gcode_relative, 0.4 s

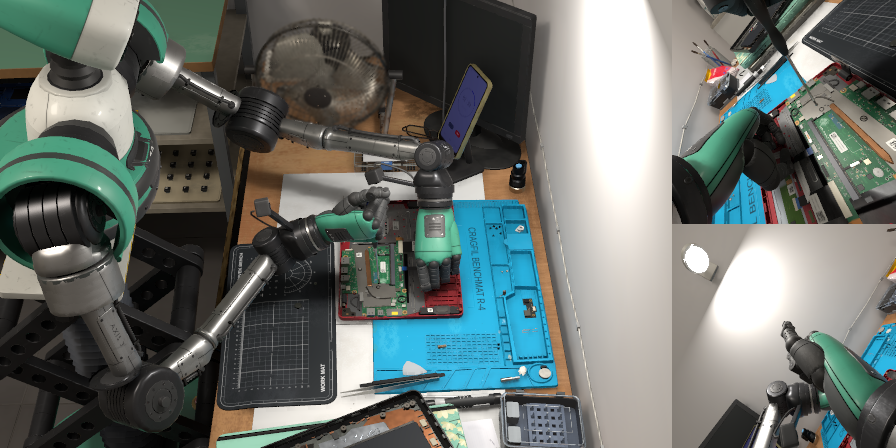R 495 12 231, 67 65 36, 64 -75 17, 0, tips 54 100 77, 23 46 56, 5 45 53, -12 42 46, -29 40 43. L 555 -10 10, 0 1 -100, 6 100 1, 1, tips 18 -35 106, 18 -58 108, 7 -43 74, -10 -40 65, -21 -39 59. Base. Camera 439 -1183 1246, -2 73 -68, 100 -3 -6

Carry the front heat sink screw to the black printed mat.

T1 G91 G1 X14.8 Y-25.9 Z-1.1 A0.3 B0.5 C-33.4 S0.0
T2 G91 G1 X0.0 Y0.0 Z0.0 A0.0 B0.0 C0.0 S2.6
